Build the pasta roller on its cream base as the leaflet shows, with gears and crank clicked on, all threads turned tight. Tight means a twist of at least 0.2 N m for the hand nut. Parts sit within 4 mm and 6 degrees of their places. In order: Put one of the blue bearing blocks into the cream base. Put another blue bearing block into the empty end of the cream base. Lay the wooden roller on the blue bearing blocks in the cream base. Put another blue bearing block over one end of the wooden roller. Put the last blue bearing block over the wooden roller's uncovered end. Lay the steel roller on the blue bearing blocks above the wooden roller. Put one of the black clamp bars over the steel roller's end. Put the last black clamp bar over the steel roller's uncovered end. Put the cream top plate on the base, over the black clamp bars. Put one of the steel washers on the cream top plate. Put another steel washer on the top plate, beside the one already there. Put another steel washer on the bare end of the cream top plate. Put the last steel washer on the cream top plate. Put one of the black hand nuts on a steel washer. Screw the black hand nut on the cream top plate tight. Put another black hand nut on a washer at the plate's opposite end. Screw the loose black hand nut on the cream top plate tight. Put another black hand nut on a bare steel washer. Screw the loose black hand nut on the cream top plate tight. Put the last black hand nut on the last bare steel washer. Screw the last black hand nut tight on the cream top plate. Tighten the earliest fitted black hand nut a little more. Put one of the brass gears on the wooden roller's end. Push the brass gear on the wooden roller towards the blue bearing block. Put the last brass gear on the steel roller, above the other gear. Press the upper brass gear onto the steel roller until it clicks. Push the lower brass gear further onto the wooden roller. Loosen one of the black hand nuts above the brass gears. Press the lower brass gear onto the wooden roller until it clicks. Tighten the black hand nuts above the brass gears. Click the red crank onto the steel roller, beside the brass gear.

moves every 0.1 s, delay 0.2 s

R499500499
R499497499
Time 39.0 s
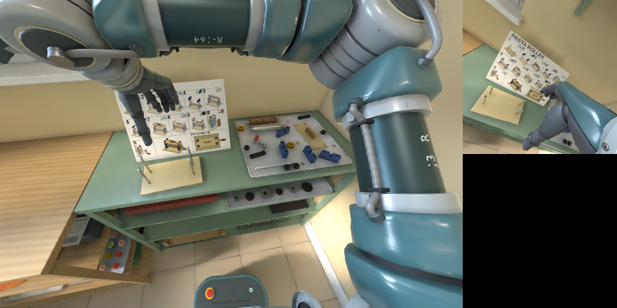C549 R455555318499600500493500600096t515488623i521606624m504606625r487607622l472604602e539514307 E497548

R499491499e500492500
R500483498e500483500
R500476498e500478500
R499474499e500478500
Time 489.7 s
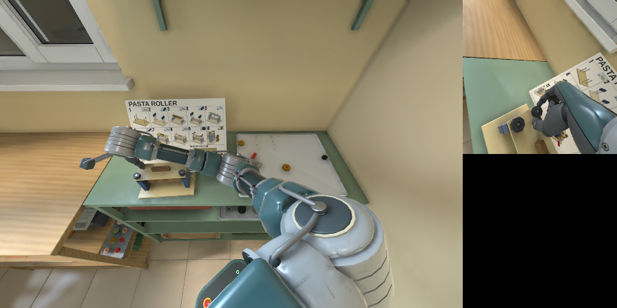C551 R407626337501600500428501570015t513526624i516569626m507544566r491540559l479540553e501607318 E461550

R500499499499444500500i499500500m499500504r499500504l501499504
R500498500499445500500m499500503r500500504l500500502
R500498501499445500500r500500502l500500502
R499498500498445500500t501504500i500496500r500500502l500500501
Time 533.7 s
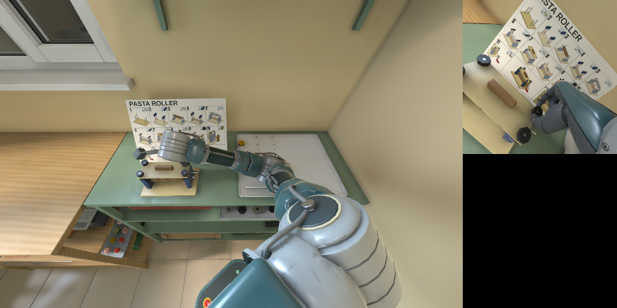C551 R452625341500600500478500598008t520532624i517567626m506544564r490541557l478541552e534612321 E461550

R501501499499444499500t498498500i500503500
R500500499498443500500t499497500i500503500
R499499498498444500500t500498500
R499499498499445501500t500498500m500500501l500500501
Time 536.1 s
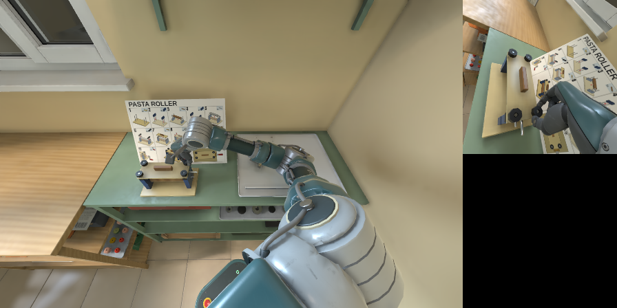C551 R452626341501600500423500564009t515530624i515565625m507544566r490540558l479540553e550605323 E461550

R499498498502539501500t501504499i501495499m500501500
R499498498t499500500i500501500m500500501r500500501l500500501
R499498498500485499500t500499500i500501500
R500499499500460499500t501498500i500502500
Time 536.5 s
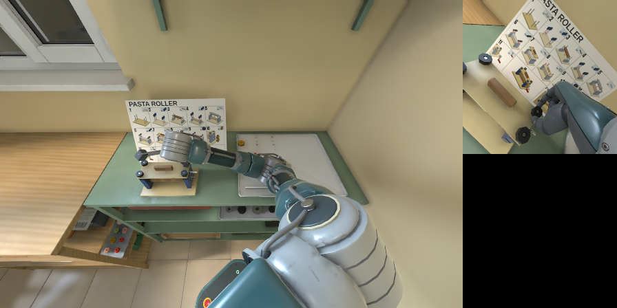C551 R452626341500600500478500597010t515530624i515566626m507544564r490541557l479540552e534612320 E461550

R501500499499447499500t501498500i500502500
R501501498499443499500t500496500i500504500m500500501
R499500498499444500500t500496500m500499505r500500503l501499502
R499499498499445501500m500500506r500499504l500499504
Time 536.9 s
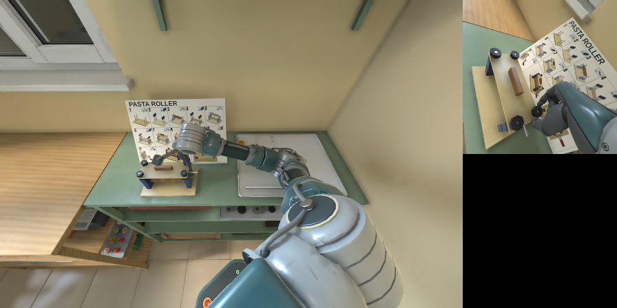C551 R452626341501600500428501569014t515527624i515569626m507544565r490540558l478540553e545608322 E461550

R500498499498446501500t500498500m500500506
R500498500498446500500m500500504l500500503
R500499500499445500500r500500502
R499499499499444500500i500499500m499500502r499501504l501500503
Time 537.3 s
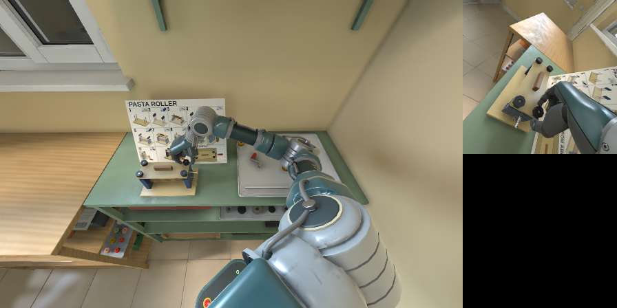C551 R452626341501600501400501496018t515524624i515571626m507544572r491540562l478539557e553599326 E461550

R499498499499443500500t500506500i500494500
R500498500499443500500t500510500l500500501
R500498500499457500500t500504500i500494500r500500501
R500499499500480500500i500498499
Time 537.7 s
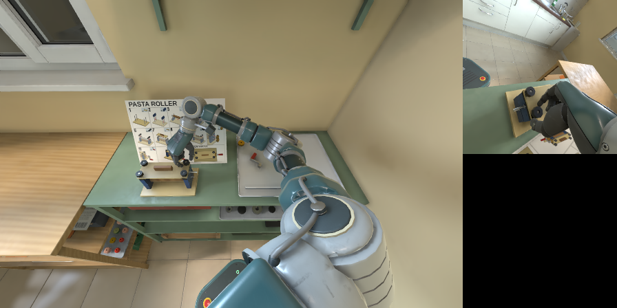C551 R452626341500600501436501423014t515526624i515568626m506543574r490540566l479539560e539596331 E461550

R501500498501510499500t500503499i500493498r500500499
R501501497501537499500t501510498i501489497m500500497r500500497l501500497
R501501497501552501500t502514496i502486496
R500500498501556501500m500500497r500500497
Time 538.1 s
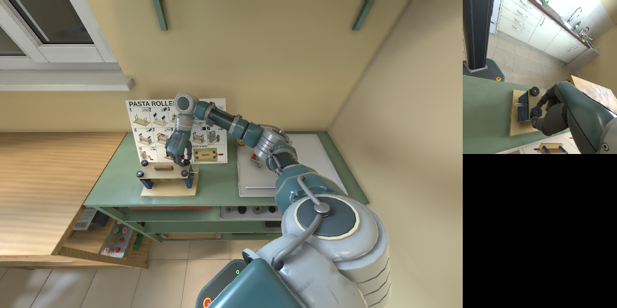C551 R452626341501600501446501416011t514528624i515565625m506543574r490540566l478539559e533594332 E461550

R500501498501556501500t503514496i502486496m500500497r500500497l501500497
R499501497501556501500m500500497e529507488
R499500497501555501500m500500497r500500497e515517485
R499500498501555501500t504513497m500500497r500501497l500500498
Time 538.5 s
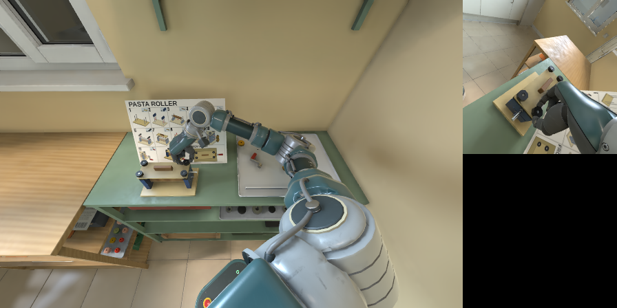C551 R452626341501600501402501481009t514530624i516564625m506544570r490540562l479539556e549597328 E461550

R499500498502555501500
R499499498502556501500m500500497r500501497l500501498
R499499498502557501500e465520495
R499499498502558501500m500501497r500501498
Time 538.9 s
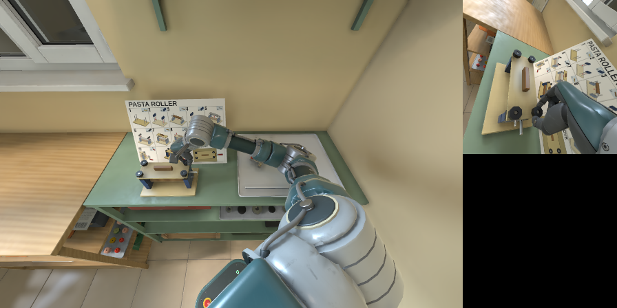C551 R452626341500600500418500557009t514530624i515564625m506544566r490541559l479539553e551604323 E461550

R499498498502547500500l500501499
R499498498501525500500
R500498498501508500500r499501499l500501499
R500498499
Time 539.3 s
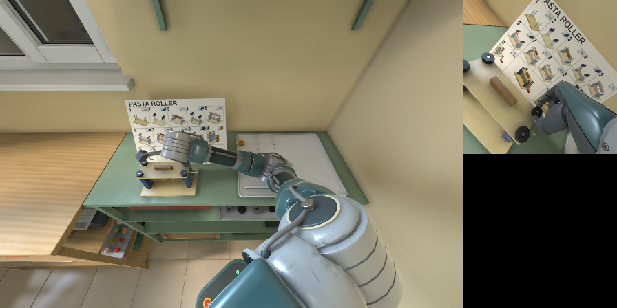C551 R452626341500600500476500597009t514530624i515565625m506545563r490542557l478541552e535612320 E461550

hold
R499498498t501507498i501492498
R498497497500500500500t500501500i500499500
R498498497499491500500t500499500i500501500
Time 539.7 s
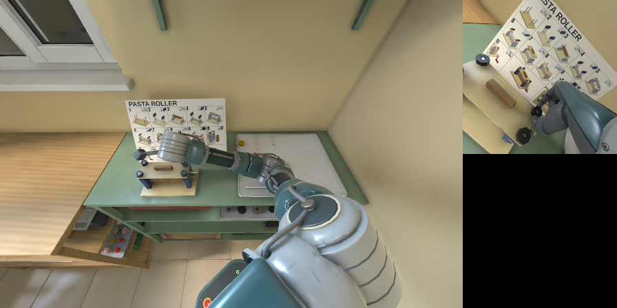C551 R452626341500600501479499598009t515530624i515565625m506545563r490542556l478542551e533612320 E461550

R498499497499473500500t500498500i500501500
R500500498499458499500t500498500i500502500
R501500498499452499500t500497500i500502500e542479508
R501501498499451500500t500495500i500504500m500499504r500500502l500499501
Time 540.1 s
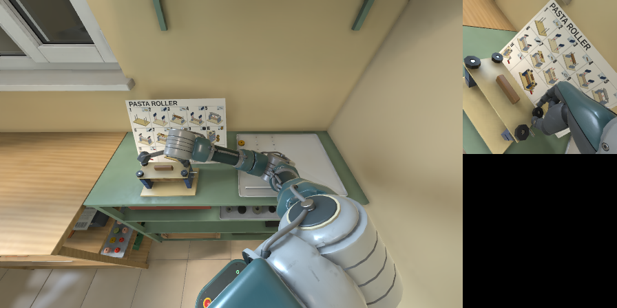C551 R451625341500600500454500589012t515529624i515567626m506545563r490542556l478542551e537611321 E461550

R500501499499451500500m500499507r501498506l501498505
R500500499499451500500i500502500m500499507r500499505l500499504
R500499499498451501500m500500506l500499503
R501499499498452501500m500500505r500498503l500500502
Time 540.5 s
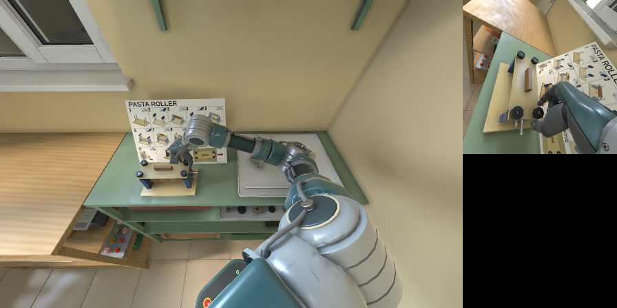C551 R451626341501600501407501537018t514524624i515571626m506543568r490541560l478540554e551603324 E461550

R501500500499452500500m500500502r500498503
R500499500499451500500m500500502r500499503l501500502
R499499499499451500500
R500499499499451500500t501505500i500493499r500501502l501499503
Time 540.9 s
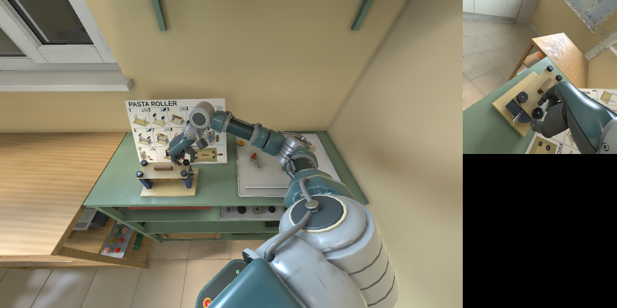C551 R451626341501600501406501467019t514524624i515572626m506543573r490539564l478540557e549597328 E461550

R500498499499451500500
R500498499499460500500i500494500
R500499499500479500500t500498500i500496500
R501500498501504500500i500496500
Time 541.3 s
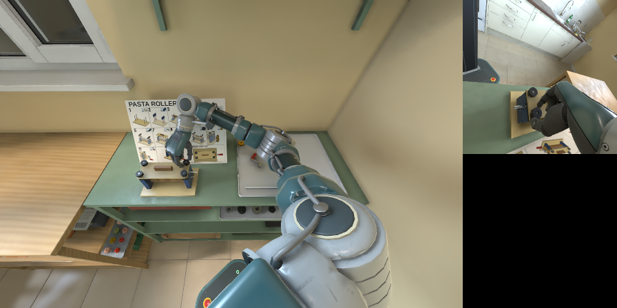C551 R451625341500600500450500413013t515526625i515566625m506543574r490540566l479539560e534595331 E461550

R501501498501532499500t500504499i500497499
R501501498501550499500t500511498i501493498m500501498r500501498l500501498
R500500498502556500500t501516496i502488496m500500497r500500497l501500497
R499500498502557501500t503515497i502487496m500500497l501500497
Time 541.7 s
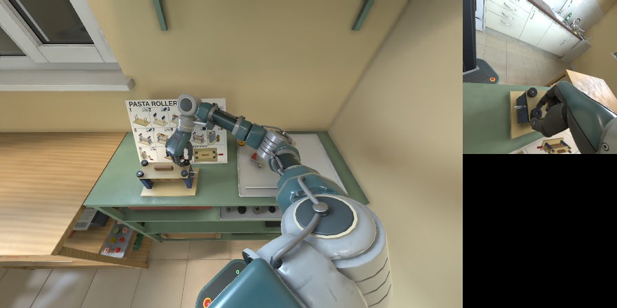C551 R452626341501600500434501425012t515526624i515563625m506543574r490540566l479539560e535595331 E461550

R499500497501556501500i502486496m500500497r500500497l501500497e532507488
R499500497501555501500m500500497r500500497e517517485
R499500497502555501500m500500497r500500497l500500498
R499500497502555501500i502486495m500500497r500500497l500500498e492521488
